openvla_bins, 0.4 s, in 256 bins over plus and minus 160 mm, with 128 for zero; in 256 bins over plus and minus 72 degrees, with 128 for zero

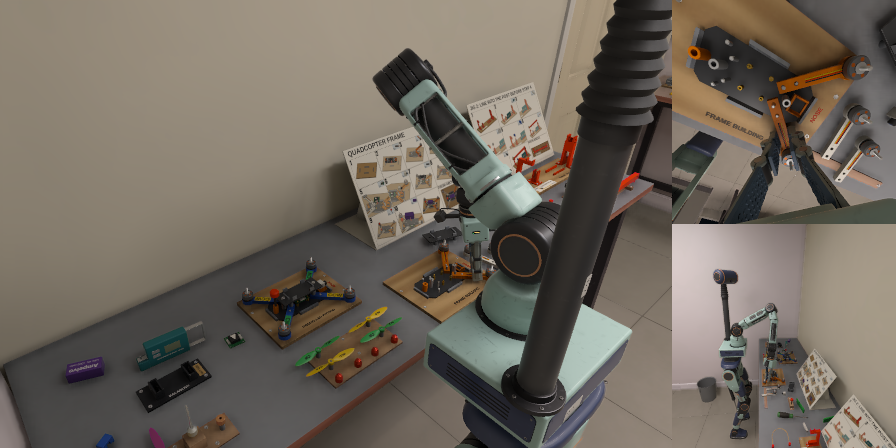R 367 123 1302, 19 84 51, 9 -53 84, 15. Base. Camera 833, -1 -85 -53

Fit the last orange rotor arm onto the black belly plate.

128 128 128 128 128 128 56 128 128 128
